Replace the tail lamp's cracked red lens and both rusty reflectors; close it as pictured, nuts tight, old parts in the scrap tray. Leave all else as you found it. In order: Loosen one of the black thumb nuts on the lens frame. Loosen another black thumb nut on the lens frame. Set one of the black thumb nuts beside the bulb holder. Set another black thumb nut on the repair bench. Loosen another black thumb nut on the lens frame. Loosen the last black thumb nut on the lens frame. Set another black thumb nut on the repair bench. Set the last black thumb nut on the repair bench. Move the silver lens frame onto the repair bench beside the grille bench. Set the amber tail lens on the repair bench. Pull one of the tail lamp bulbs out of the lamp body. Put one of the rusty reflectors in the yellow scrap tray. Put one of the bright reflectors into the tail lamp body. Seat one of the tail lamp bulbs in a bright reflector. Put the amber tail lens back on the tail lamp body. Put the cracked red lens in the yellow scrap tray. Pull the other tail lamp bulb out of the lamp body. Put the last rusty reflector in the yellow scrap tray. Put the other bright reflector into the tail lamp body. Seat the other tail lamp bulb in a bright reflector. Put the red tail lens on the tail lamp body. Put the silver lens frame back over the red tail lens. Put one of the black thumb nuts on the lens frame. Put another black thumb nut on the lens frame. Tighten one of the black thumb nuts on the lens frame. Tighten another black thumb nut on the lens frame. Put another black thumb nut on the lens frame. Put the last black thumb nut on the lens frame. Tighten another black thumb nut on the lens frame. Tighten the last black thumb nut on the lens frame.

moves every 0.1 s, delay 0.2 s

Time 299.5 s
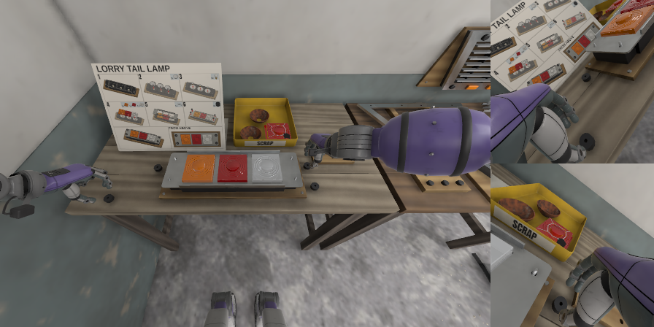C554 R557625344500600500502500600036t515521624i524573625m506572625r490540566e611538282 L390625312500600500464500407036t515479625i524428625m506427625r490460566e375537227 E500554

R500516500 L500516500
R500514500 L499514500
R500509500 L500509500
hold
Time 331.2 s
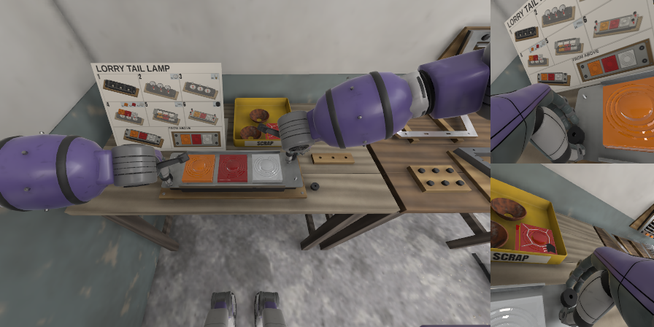C555 R540618343500600499560500580033t515523624i523571625m506571625r490540566e587529302 L441618322501600500554500416031t515477624i524430625m506429625r490460566e389549274 E500554

R502500501500443501500 L501500499498443501500e529502528
R501500501501447501500 L500500499498448501500e524492525
R501499503501469502500 L500499500499469501500
R501499503
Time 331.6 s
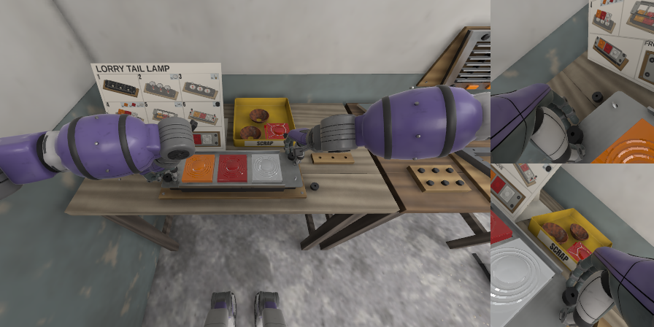C554 R540619342501600499465502594033t515523624i523571625m506571625r490540566e604531289 L441619322501600501600499498031t515477624i524430625m506429625r490460566e402555288 E500554

L500500500499499500500
R500499500500500500500 L500500500
hold
hold
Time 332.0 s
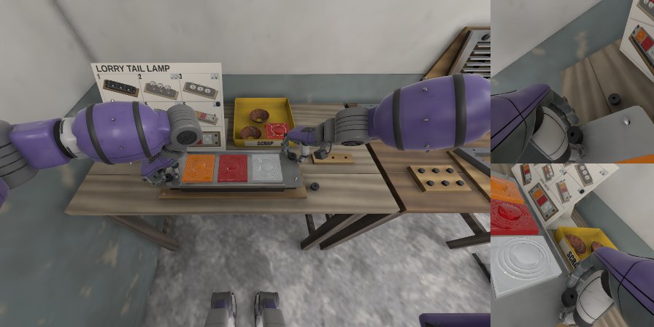C555 R540618343500600500441500581033t515523624i523571625m506571625r490540566e604525289 L441618322500600500597500525031t515477624i524430625m506429625r490460566e405554291 E500554

hold
hold
R500501501
hold
hold
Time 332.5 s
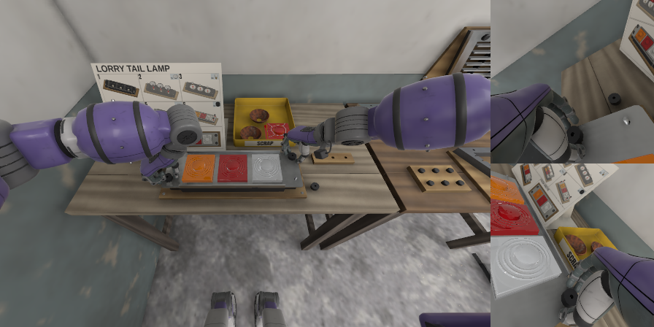C555 R540618343500600500441500581033t515523624i523571625m506571625r490540566e604525289 L441618322500600500597500525031t515477624i524430625m506429625r490460566e405554291 E500554

Ri500501500 Lt500499500m501501500
R500500500500502500500t500505500i500495500m500495500 L500500500500501500500t500495500i500505500m501505500e500494502
R500500500500503500500i500491500e504507497 L500500500500502500500e500492503
R501500500500504500500i500494500m500495500e506510495 L500500500500504500500t500495500i500505500m500505500e499492502
R500500500500506500500t500504500i500496500m500495500e506513495 L500500500500507500500t500501500i500505500m500505500e499493501
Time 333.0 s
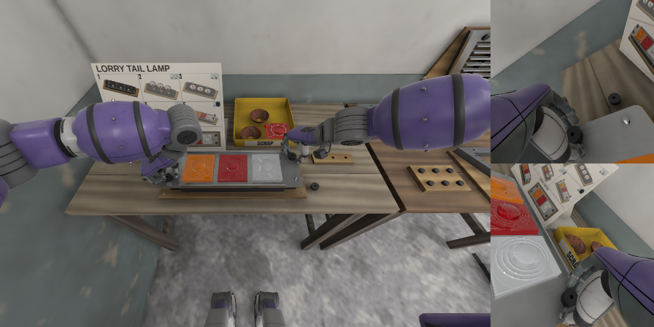C555 R540618343500600500442500581031t515524624i523570625m506570625r490540566e604526289 L441619322500600500597500525029t515475624i524431625m507431625r490460566e405553291 E500554

R500500500500512500500t500502500i500499500m500499500e507519493 L500500500500512500500t501495499i500502500m499502499
R500500500500520500500t501508498i499496499m500497499r500500498 L499500500500519500500t501487496i499504498m499505497r500500498
R500501500500536500500t502513496i499494498m500495497r500500497 L500500500500535500500t502480494i499507497m499507496r500500497
R500501500500550500500t502515496i499493498m500494497 L499500500500549500500t500483495i499505498m500505498e479485486
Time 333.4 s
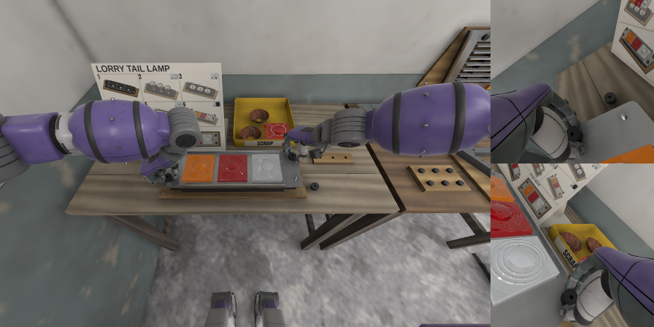C555 R540619343500600500451500587022t515527625i524564625m506564626r490540566e606532287 L441619322500600500599500514022t515474624i524437625m506436626r490460566e405550292 E500554

R500500500501557500500t502515496i499493498r500500497e472515525 L499499500500557500500t500483495i499506498m500506498r500500497
R500500500501559499500t502516495i499491497m499493497r500500497 L499499500500559500500t500481494i499507498m500507497r500500497
R500500501500559499500t502518494i498490497m499492497 L498500500500558499500t500479493i499508497m500508497
R500500501500559499500t502520493r500500497 L498499500501557499500r500499497
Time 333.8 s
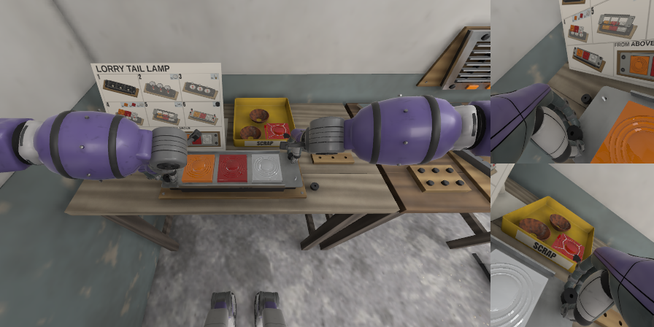C555 R540619343499600500516501599019t515530624i524564625m507564624r490540563e600540292 L441619322500600500587500450019t516471624i524437625m506437624r490459562e397545286 E500554

R500500501500558499500e458515521 L499499500501557500500t499480493m500507497
R500500500499557499500r500501497e460504519 L499499500501556500500r500499497
R500500500499551499500e464491517 L498499501501550499500
R501500500499542499500e470484514 L498499501500542499500
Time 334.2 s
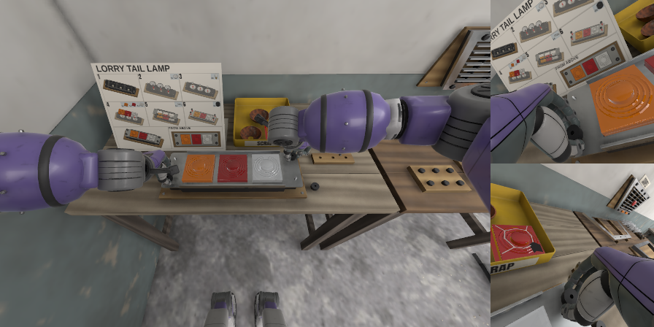C555 R540619343499600501587501550019t515529624i524563625m506563624r490540559e584547302 L441619322500600499518499402018t516470624i524437624m506437624r490459559e383539268 E500554

R501500500499538500500r500501499e474483511 L499499501500538499500t498481494m500508497r500499499
R501500500500532500500e480486507 L499499501501532499500
R501499500500526500500 L499499501501525499500
R501499500500523500500t503520493r500501499 L499499501500522500500
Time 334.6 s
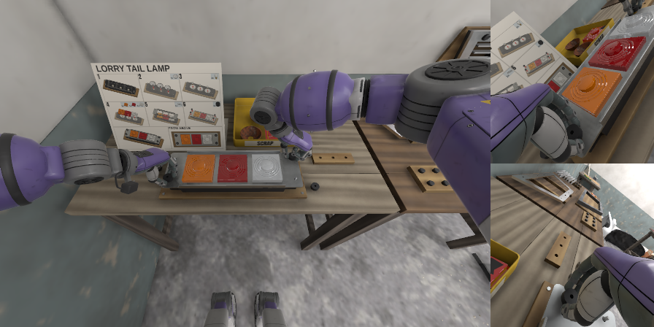C555 R540619343500600500599500484019t515529624i524563625m506563624r490541557e570542308 L441619322499600499452499412018t516470623i524436624m506436624r490458557e379535258 E500554

R501500500500522500500e493503501 L499499502500522500500
R501500500500521500500 L499499502500522500500e503500507
R501500500500525500500e497510500 L499499502500525500500e501514502
R501500500500530500500 L499499502500529500500e502518505
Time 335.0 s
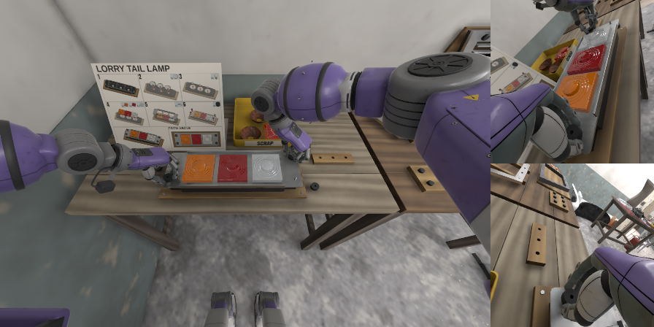C555 R540619343500600500586500449019t515529624i523563625m506563624r490543556e565542309 L441619322500600500424500435018t515470624i524436624m506436625r490457556e380529262 E500554

R501500500500532500500 L500499502500531499500e504518508
R501500500500535500500 L500499502500535499500
R501500500500545501500 L500499502500545499500
R501500500500554501500 L500499502500554500500
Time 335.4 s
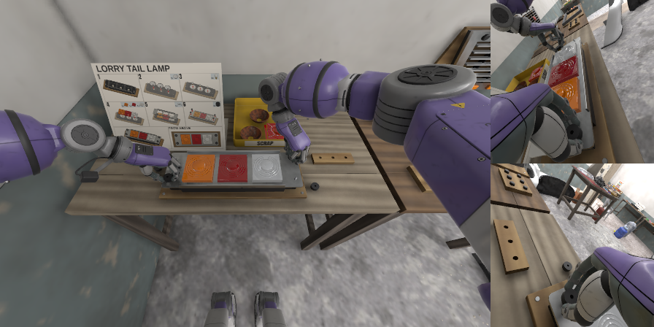C555 R540619343500600500562500421019t514529624i523563625m506563624r490543556e564546309 L441619322499600500406499465018t515469624i524436624m506436625r490457556e381536264 E500554

R501500500500557501500 L501499501500557500500e527506541
R500500499500559501500 L501499501500558500500t500483494i498510497m500510496
R500500499500559501500 L501499501500558500500e534501539
R501500500500559501500 L501499500500558500500
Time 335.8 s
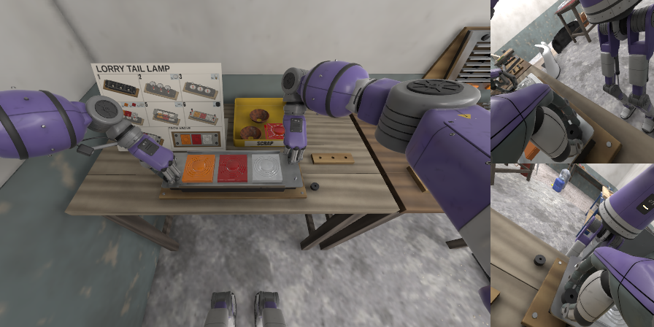C555 R540619343500600500485500401018t514530624i523563625m506563624r490543556e570549307 L441619322500600500410500544018t514469624i524436624m506435625r490457556e390540278 E500554

R500500500501558500500 L501499500500558500500e532498529
R500500500501560500500 L501499500500559501500
R501500500501560501500 L501499500500558501500e524494520
R501500499501555501500 L501499500499554501500
